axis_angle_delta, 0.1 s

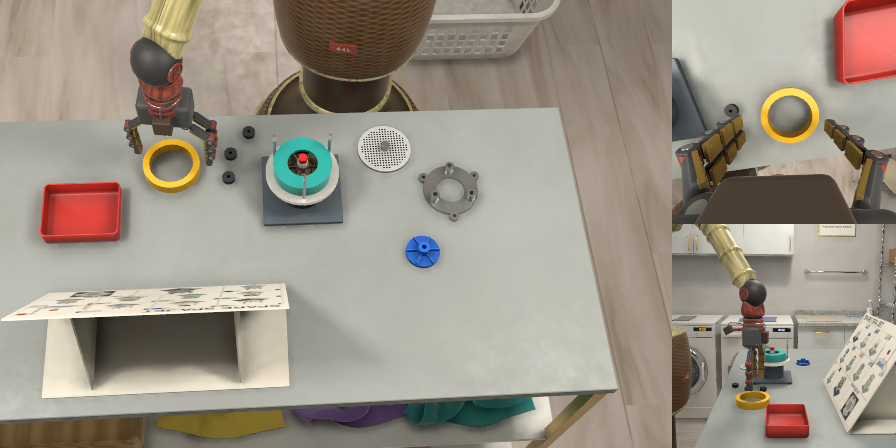R 571 -275 66, 0 0 -100, 9 -100 0, 121. Base. Camera 1419 79 1522, -46 -2 -89, -14 99 5

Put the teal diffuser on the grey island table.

position: 0.1 2.5 4.6; rotation: 0.67 0.72 0.18 0.3
